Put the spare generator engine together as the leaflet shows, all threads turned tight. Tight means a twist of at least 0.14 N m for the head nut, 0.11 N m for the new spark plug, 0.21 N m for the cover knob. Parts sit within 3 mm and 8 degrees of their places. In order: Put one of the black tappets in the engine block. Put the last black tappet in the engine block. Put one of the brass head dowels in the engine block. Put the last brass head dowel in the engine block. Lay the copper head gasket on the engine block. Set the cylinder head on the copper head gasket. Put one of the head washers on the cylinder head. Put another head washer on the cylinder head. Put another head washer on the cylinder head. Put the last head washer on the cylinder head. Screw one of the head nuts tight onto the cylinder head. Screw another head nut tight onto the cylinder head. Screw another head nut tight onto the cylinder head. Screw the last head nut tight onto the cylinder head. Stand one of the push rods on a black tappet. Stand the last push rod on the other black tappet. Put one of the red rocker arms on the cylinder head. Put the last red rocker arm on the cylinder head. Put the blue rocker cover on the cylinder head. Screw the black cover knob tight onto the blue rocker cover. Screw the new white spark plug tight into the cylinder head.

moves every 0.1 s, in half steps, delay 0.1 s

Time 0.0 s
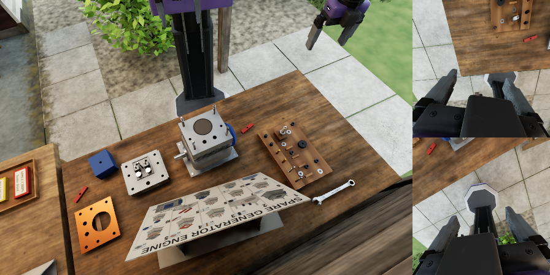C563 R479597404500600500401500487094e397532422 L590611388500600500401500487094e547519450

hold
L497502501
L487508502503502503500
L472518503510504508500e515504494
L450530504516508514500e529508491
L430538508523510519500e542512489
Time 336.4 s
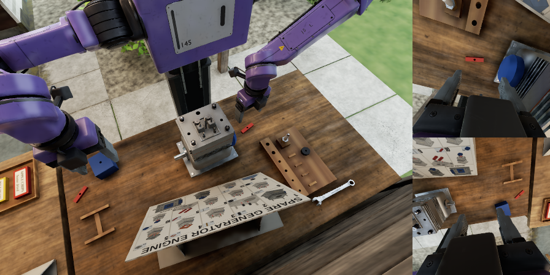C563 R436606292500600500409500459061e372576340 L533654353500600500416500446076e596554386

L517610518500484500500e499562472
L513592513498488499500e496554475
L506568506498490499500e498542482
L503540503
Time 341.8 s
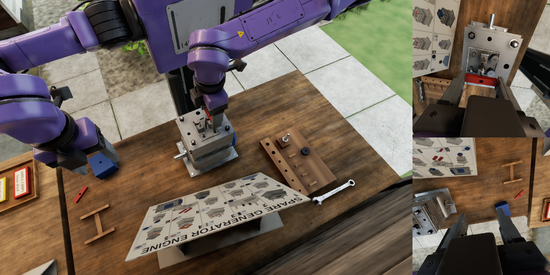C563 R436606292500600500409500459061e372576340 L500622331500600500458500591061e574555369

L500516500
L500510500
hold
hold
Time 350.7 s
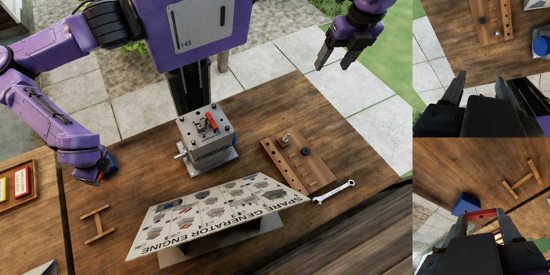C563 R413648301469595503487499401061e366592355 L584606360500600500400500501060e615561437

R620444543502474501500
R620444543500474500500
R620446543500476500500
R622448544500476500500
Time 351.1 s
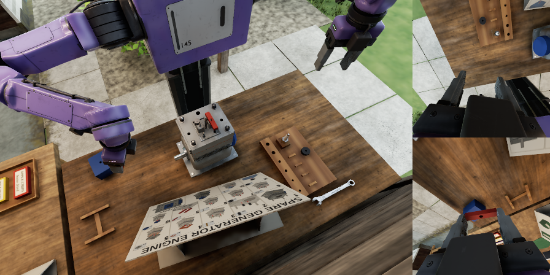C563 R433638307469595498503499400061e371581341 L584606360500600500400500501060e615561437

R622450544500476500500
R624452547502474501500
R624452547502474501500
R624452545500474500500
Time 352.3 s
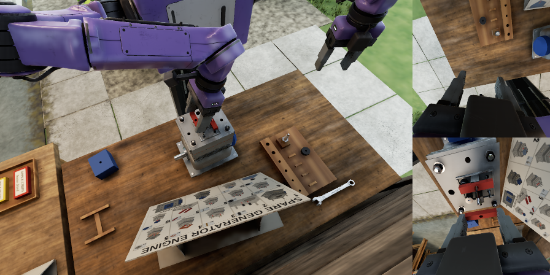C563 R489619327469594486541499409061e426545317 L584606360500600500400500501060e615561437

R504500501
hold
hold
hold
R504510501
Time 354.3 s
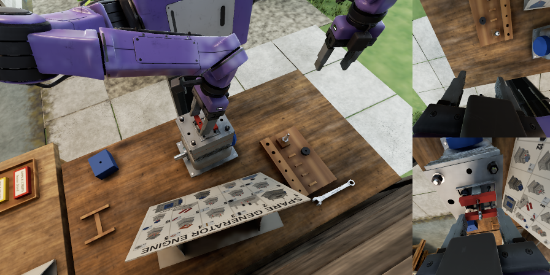C563 R491625328469594486542500409061e431547315 L584606360500600500400500501060e615561437

R500506500
R500508500
hold
hold
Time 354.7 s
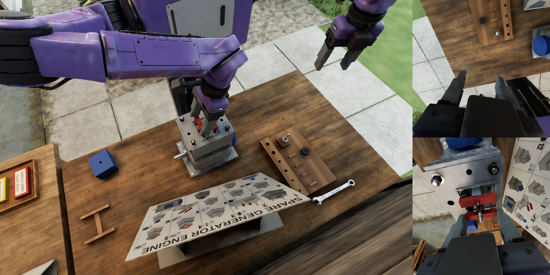C563 R491625328469594485542499409061e431548314 L584606360500600500400500501060e615561437

R498502499
R498500499
hold
R498502499
R498504499
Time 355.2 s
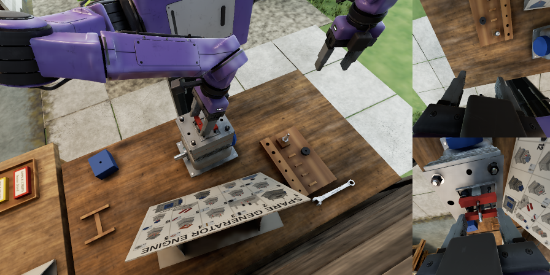C563 R491625328469594486542500409061e431548314 L584606360500600500400500501060e615561437

R498506499
hold
hold
R500502500
hold
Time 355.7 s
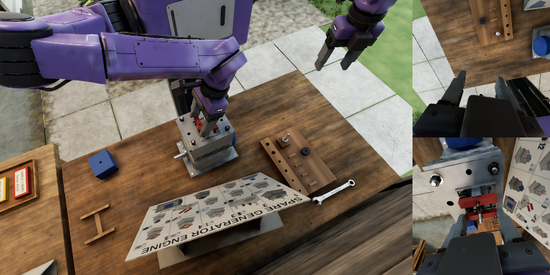C563 R491626327469594485542500409061e431548314 L584606360500600500400500501060e615561437

hold
R500502500500500500510
hold
hold
hold
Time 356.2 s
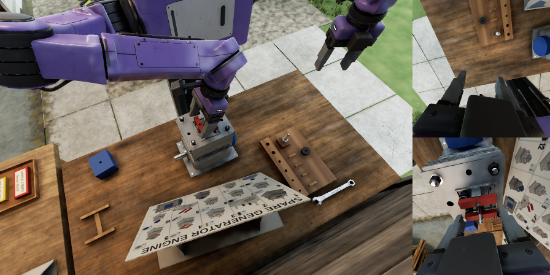C563 R491626327469594486542500409071e431548314 L584606360500600500400500501060e615561437

R500492500
R500480500
R500462500
R500448500
R489452494502496501500e473486510
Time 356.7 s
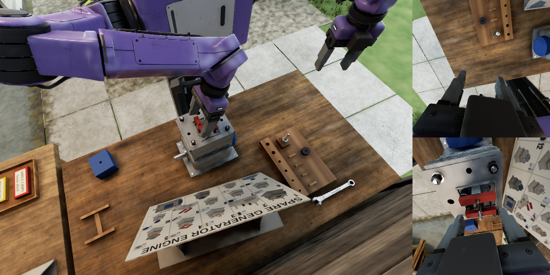C563 R491624327469594486542500409071e430546315 L584606360500600500400500501060e615561437

R472472482506486500500
R445500469511472499500
R418526455518458498500
R399544450520448498500
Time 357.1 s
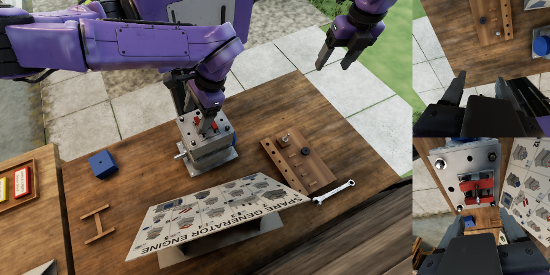C563 R487618325471595486548502412071e423546316 L584606360500600500400500501060e615561437

R390552452520444496500e353602515
R386556457518442498500e355606535
R385558465518442498500
R383560471516442497523
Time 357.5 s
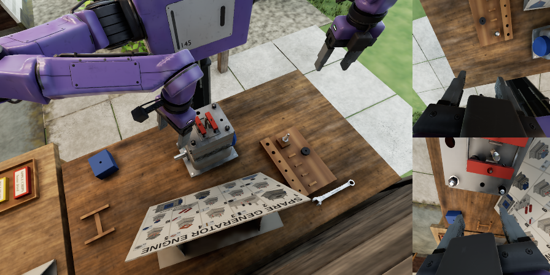C563 R470626317477597489573510432071e399562318 L584606360500600500400500501060e615561437

R384562475516440495500
R383562479516440495500
R382564485515440494500
R382564491512440496500
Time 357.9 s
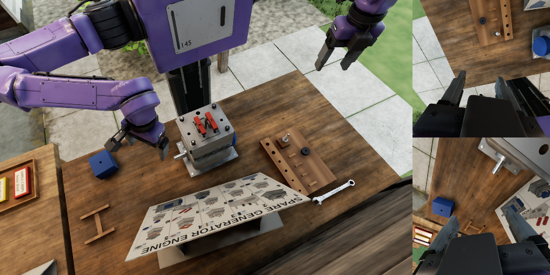C563 R450636312483598492592512462094e377577334 L584606360500600500400500501060e615561437

R383564496513440494500
R383564502511440493500
R382566506511440493500
R382566510509440492500
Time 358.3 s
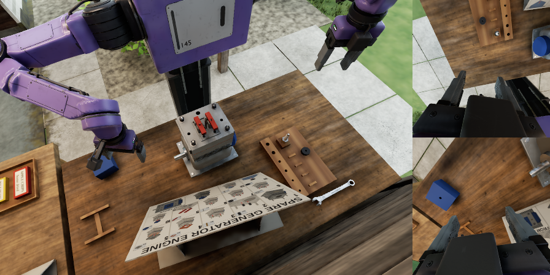C563 R430647311490599495599510497094e364588358 L584606360500600500400500501060e615561437

R385568515509440492500
R389566521507440492500
R394566525506442494500
R411560526504448493500
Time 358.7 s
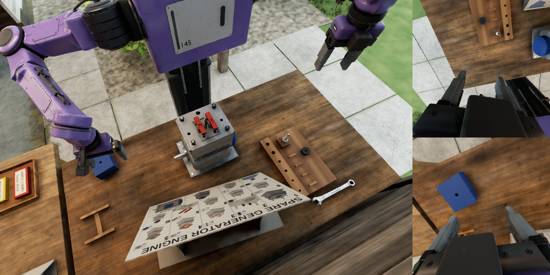C563 R410658314496600498595504531094e363596382 L584606360500600500400500501060e615561437

R435552522504460495500
R461536516501472496500
hold
R493506502
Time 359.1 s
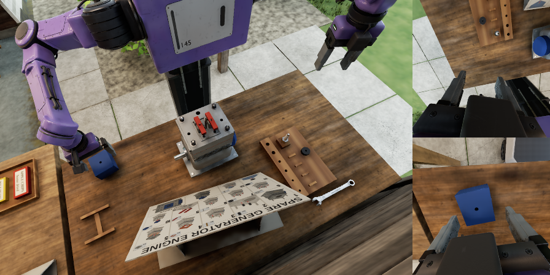C563 R398668318500600500584500555094e365601394 L584606360500600500400500501060e615561437

hold
hold
R500500500
R500504500
R496520499
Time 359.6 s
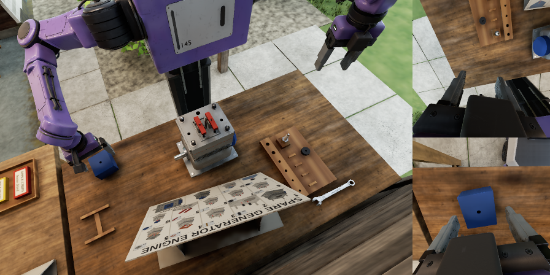C563 R397668318500600499582500557094e366601395 L584606360500600500400500501060e615561437

R491536497
R491548497
R492548497
R498534499
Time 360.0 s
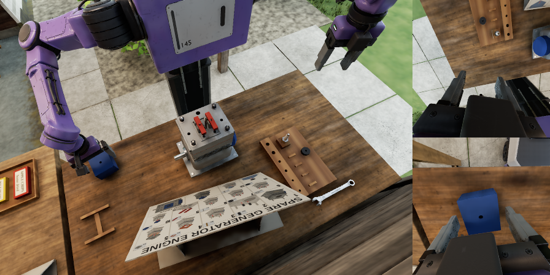C563 R396674318500600500582500557094e366602395 L584606360500600500400500501060e615561437

hold
R502504501500500500500
hold
R500500500500500500496
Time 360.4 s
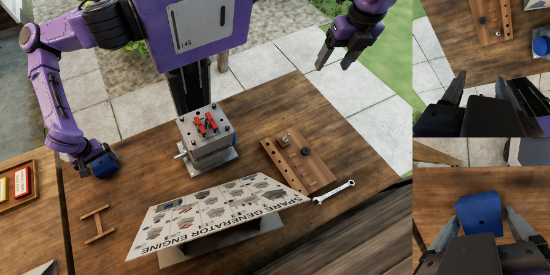C563 R395678318500600500582500557094e366603394 L584606360500600500400500501060e615561437

hold
R500500500500500500496
hold
R499500502500500500496
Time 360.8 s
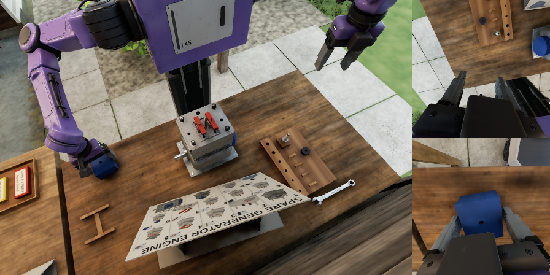C563 R395678318500600500582500557086e366603394 L584606360500600500400500501060e615561437

hold
R500500500500500500496
hold
R500500500500500500496
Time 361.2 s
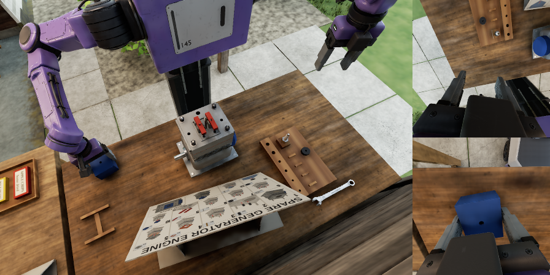C563 R395678318500600500582500557078e366603394 L584606360500600500400500501060e615561437

hold
R500500500500500500496
hold
R500498500500500500496
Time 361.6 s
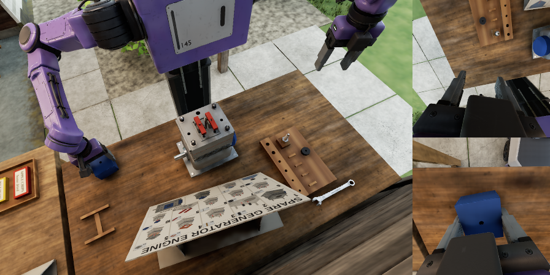C563 R395678318500600500582500557072e366602394 L584606360500600500400500501060e615561437

hold
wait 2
R500494500
R503486499
R510462497e498494499
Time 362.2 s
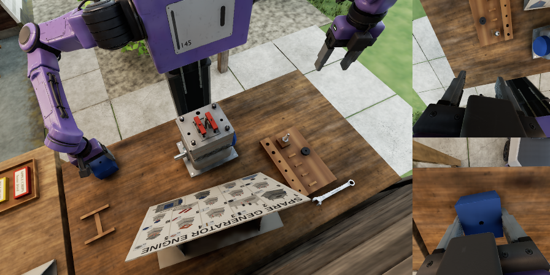C563 R395677318500600500582500557072e366602394 L584606360500600500400500501060e615561437

R523438493500502500500e495488490
R542412487500504500500e490480473
R561398483502504501500e485472452
R577394480502504501500
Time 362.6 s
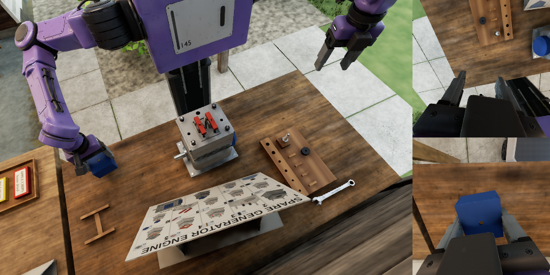C563 R400667316500600499583500555072e365601393 L584606360500600500400500501060e615561437

R587396481502504501500
R592400483500506500500
R596404486500506500500
R599406489500506500500
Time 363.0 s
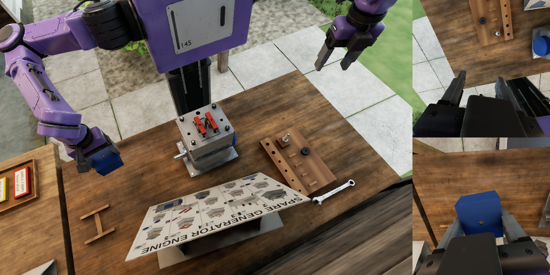C563 R414649313500600500585500553072e362594381 L584606360500600500400500501060e615561437

R603410495
R606414498500504500500
R609416502501506498500
R611420504
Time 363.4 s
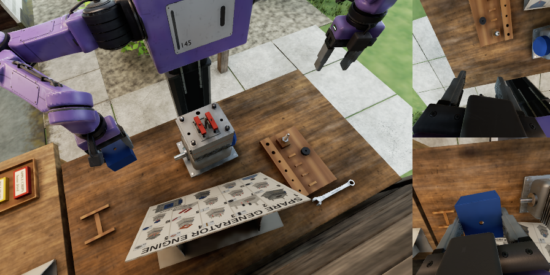C563 R432634312499600500586501551072e363588363 L584606360500600500400500501060e615561437

R613424509501506498500
R616428514500506500500
R616432519500506500500
R619438524
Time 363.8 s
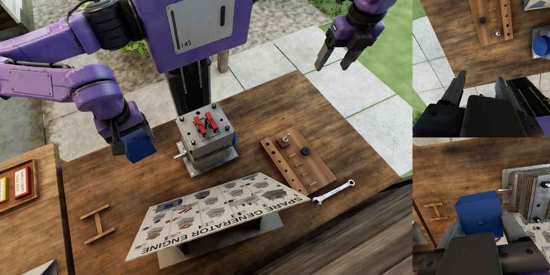C563 R451621313500600500588500548072e371580342 L584606360500600500400500501060e615561437

R621442529501506498500
R623450536
R624456540499506497500
R622466546498506499500e617440436
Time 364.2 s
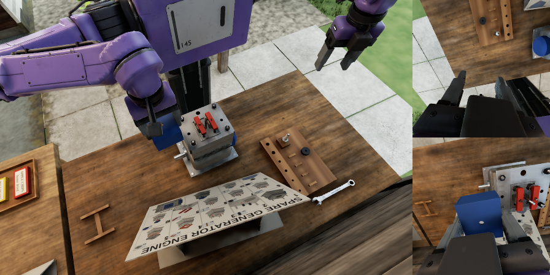C563 R471612318500600500589500545072e386569325 L584606360500600500400500501060e615561437

R618474551e619446448
R603488550501504498500e607462460
R586502546501504498500e590474472
R555522531
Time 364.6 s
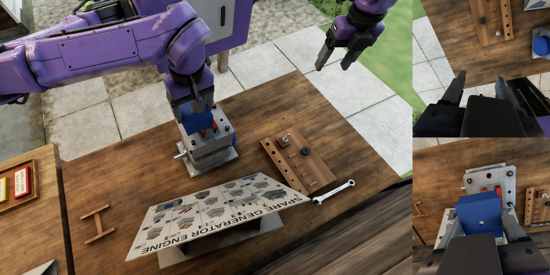C563 R491608327499600500590501543072e406559315 L584606360500600500400500501060e615561437

R528538516
R509552505
R502556501
R500556500
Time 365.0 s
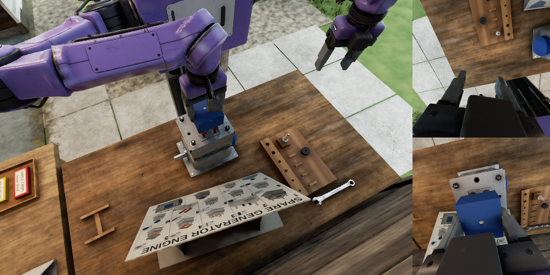C563 R496614330500600500591500542072e414559313 L584606360500600500400500501060e615561437

R500550500
R500534500
hold
hold
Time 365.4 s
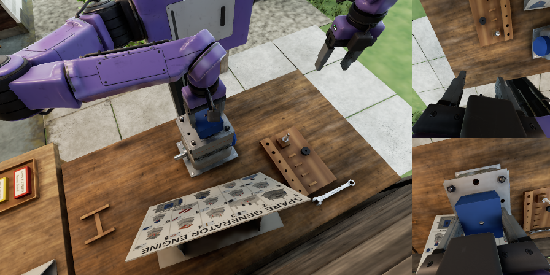C563 R496622330500600500591500542072e414563311 L584606360500600500400500501060e615561437

hold
R499500497
R499504497
R499510497
R500512500
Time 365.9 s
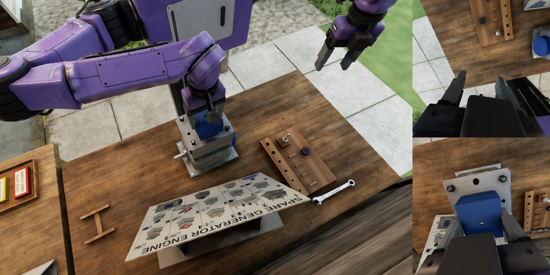C563 R496623329500600500591500542072e414564311 L584606360500600500400500501060e615561437

R500514500
R500514500
R500514500
R499514502e501516496
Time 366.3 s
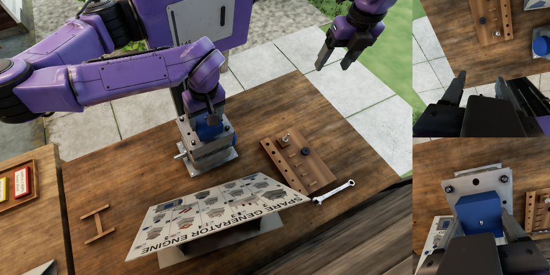C563 R496625329500600500591500542072e414565311 L584606360500600500400500501060e615561437

Re497512497
hold
hold
R500500500
